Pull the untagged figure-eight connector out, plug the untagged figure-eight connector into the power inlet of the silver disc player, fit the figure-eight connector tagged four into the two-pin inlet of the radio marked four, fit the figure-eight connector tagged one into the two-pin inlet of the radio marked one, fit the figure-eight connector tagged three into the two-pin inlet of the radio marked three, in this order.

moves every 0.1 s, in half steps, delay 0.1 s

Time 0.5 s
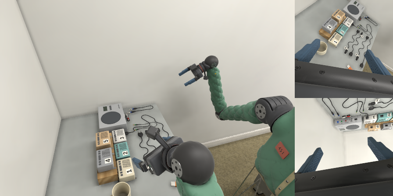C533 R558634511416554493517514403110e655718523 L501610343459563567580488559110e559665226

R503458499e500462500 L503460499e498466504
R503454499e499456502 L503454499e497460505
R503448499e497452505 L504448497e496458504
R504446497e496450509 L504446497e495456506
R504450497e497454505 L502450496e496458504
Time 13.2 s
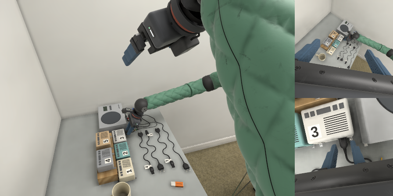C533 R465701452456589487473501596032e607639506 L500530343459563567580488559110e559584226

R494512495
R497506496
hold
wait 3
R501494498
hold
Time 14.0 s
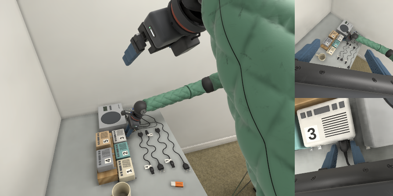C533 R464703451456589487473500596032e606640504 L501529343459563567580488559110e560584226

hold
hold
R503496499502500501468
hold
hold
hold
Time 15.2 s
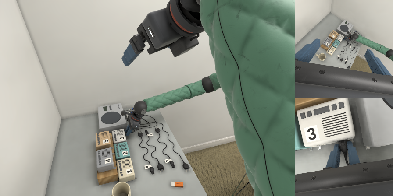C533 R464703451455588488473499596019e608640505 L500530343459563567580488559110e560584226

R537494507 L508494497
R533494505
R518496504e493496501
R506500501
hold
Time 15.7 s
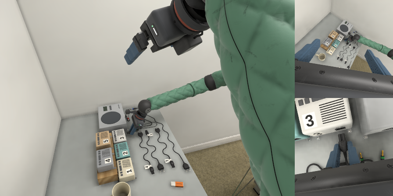C533 R471703453456589487473500596019e611638509 L501529343459562567580489559110e560584226

L499500497
R503496499
hold
hold
hold
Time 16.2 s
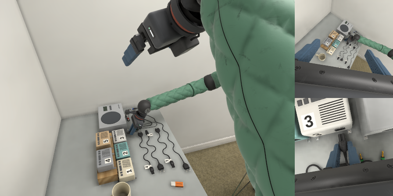C533 R470703453456589487473500596019e611638509 L501529343459563567580488559110e560584226

hold
R501494498
R501480498
R504462502
R506438510 L504496497
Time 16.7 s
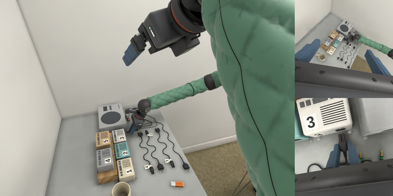C533 R470699453456589487473500596019e611637510 L500530343459563567580488559110e560584226

R510422521
R515420537
R521434553
R525458571
R529488581
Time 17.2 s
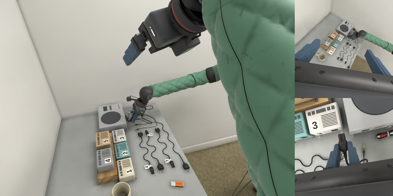C533 R474682466456589487473500596019e616627522 L501529343459563567580488559110e560584226

R523524574
R515550559
R505566536
R497570514
R495554502
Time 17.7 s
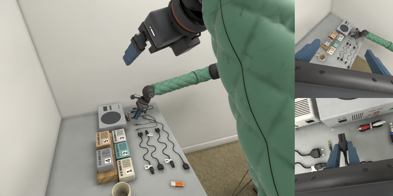C533 R477697479456589487473501596019e621627524 L501529343459563567580488559110e560584226

R498530499
R500512500
hold
R503496499
hold
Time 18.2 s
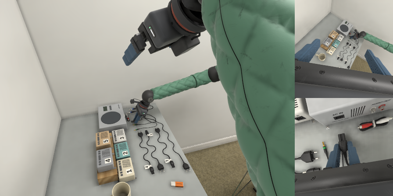C533 R476701480456589487473500596019e621629522 L501529343459563567580488559110e560584226

R499496497
R485496495
R470496494
R468496493501498498500
R470494494
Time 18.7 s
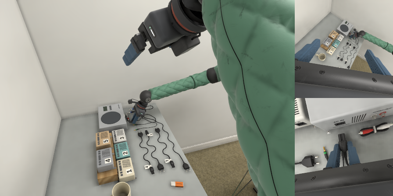C533 R471701479457589487472500596019e616631519 L500529343459563567580488559110e560584226

R480494495
R489496495
R497496496
R497494496
R493494496
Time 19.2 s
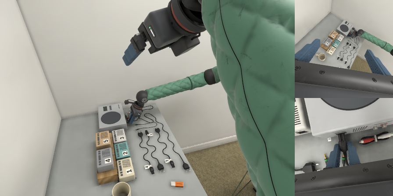C533 R467701478457589487472500596019e613631517 L501529343459563567580488559110e560584226

R488496496
R483496494
R479496492501500503500
R478496491
R478496491498500504500
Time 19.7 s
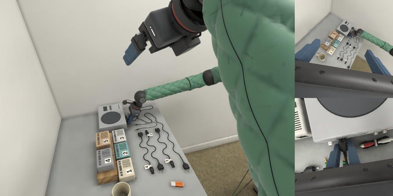C533 R464701477457590488472500596019e609632514 L501529343459563567580488559110e560584226

R479496492 L501498498
hold
R486496493 L500498496
hold
hold
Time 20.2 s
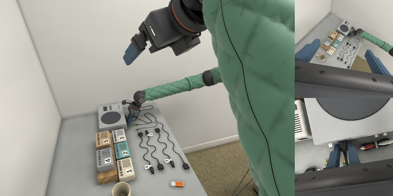C533 R463701477457590487472500596019e608632513 L501529343459563567580488559110e560584226

R496496498
R504496500
R505496498
R504496497500500500500
L510494498
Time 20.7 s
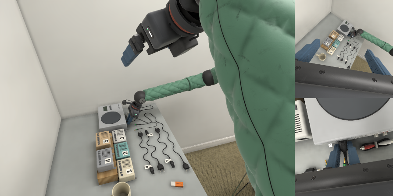C533 R463701477456589487472500596019e610632514 L500530343459563567580488559110e560584226

R505496498 L507496499
R505496498500500500513
R504496497
R500496496 L504496496
hold
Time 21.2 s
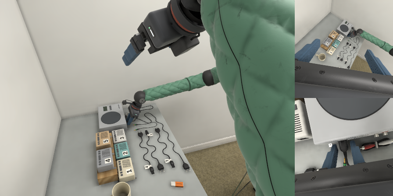C533 R463701477456589487472500596032e609632514 L501529343459563567580488559110e560584226

hold
R503496499
hold
L504498497
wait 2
R508476502
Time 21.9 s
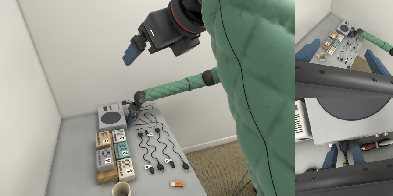C533 R463701477457589487472500596032e609632514 L501530343459563567580488559110e560584226

R514456503500498500500
R524440501500486500500
R531436495500474500500 L504496497
R534444477500466500500
R535464453500464500500
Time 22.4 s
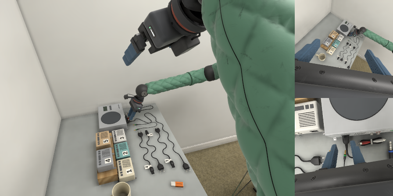C533 R469688475459589480456500590032e613625522 L501529343459563567580488559110e560584226

R534480432500464500500
R531488419497464501500
R531492415497464501500
R533492416500464500500
R532492418500462500500
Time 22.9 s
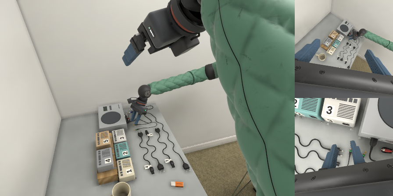C533 R478685455468589467429500570032e613625522 L500530343459563567580488559110e560584226

R533492416498462499500
R534492419498464499500
R532492418500464500500
R533498420500464500500
R533500420499464502500
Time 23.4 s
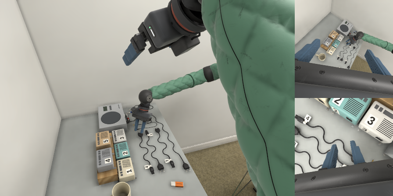C533 R487684433481589458409500541032e608627517 L501529343459563567580488559110e560584226

R532504422498466499500
R530506421498464499500
R531512424500464500500
R531514424500464500500
R533518425500464500500
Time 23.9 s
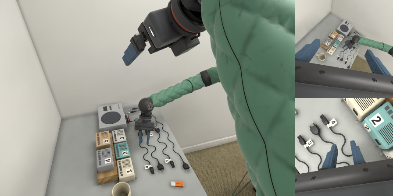C533 R495688412496588453400500508032e601632510 L500529343459563567580488559110e560584226

R533524425499464502500
R529524434499466502500
R527524437500470500500
R521518453500478500500
R515510470500486500500
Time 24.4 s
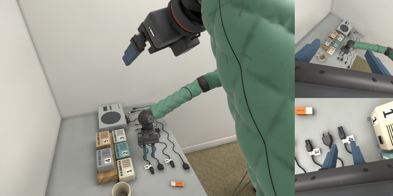C533 R502695395510588454402499479032e595637500 L500529343459563567580488559110e559584226

R509502487500492500500
hold
hold
R500498500
hold
R503504495
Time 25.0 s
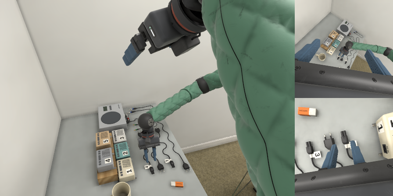C533 R503696393511588454403500475032e595638499 L501529343459563567580488559110e559584226

R504514487
R505524480500498500500
R505530476
R506528479
R504522488
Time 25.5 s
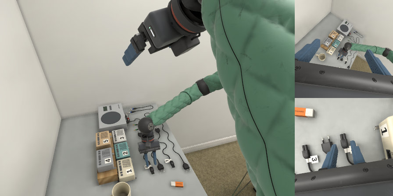C533 R504702389512588454403500474032e594641495 L500529343459563567580488559110e559584226

R502514496
R502512501
R504508502
hold
hold
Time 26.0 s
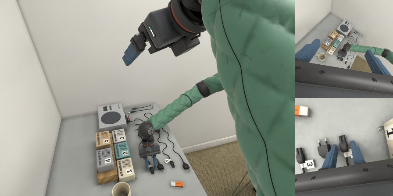C533 R504706388512588454403500475032e595642494 L501529343459563567580488559110e559584226

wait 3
R500498500
hold
R503498499
hold
hold
R503496499500500500468
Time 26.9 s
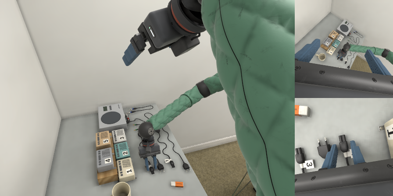C533 R504706388512588454403500475032e595642494 L501529343459563567580488559110e559584226

hold
hold
R500498500
R500494500
R500478500500502500500
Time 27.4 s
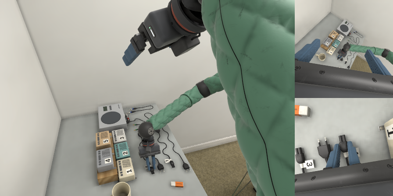C533 R504706388512588454403500475019e595642494 L501529343459563567580488559110e559584226

R498460499500508500500
R495450502500518500500
R490450502500528500500
R487452503500534500500
R487456504500536500500
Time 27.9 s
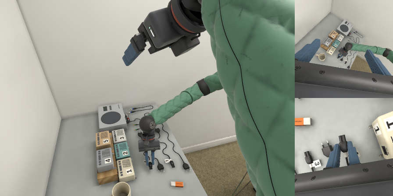C533 R501694389503588453400500494019e596640497 L501529343459563567580488559110e559584226

R486458506501536503500
R484458505501536503500
R481462506500536500500
R479466507500536500500
R478474509500536500500
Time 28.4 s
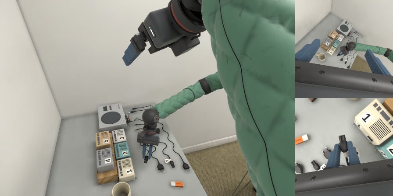C533 R496685391486588455404499528019e599640499 L501529343459563567580488559110e559584226

R474478512500536500500
R470482514500536500500
R468486515502536501500
R467492517501534503500
R468494515501530503500
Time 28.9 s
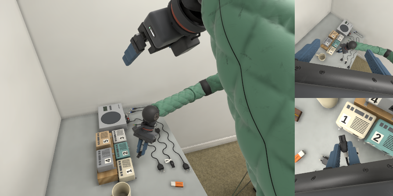C533 R487681395472588462419499558019e600642497 L501529343459563567580488559110e559584226

R476496513500524500500
R485496508500516500500
hold
hold
hold
